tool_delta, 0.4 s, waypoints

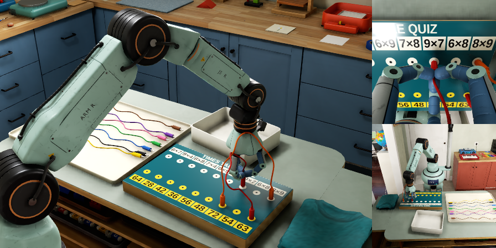R 140 791 1115, 0 100 0, 38 0 -92, 1, tips 0 -7 133, 8 5 133, -8 5 133. Base. Camera 1669, -1 49 87, 100 2 0

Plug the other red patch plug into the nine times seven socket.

R500500514500500500499t500509494i488493491m511493491 B500500500
